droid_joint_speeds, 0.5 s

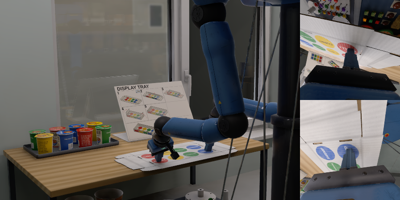R joints -18 -7 104 6 -84 -72, 420 -81 837, 19 17 -97, -98 1 -19, 0. L joints 10 -22 109 28 -54 -26, 421 191 841, 60 -28 -75, 18 96 -22, 0. Torso joints 750. Base. Camera -1017 1155 1357, 83 -54 -16, -54 -84 -2

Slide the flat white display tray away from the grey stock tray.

[0.00, 0.07, 0.02, 0.04, -0.11, 0.00, 1.00, -0.03, -0.08, 0.11, 0.07, -0.02, -0.02, 1.00, 0.000, 0.000, 0.000, 0.000]
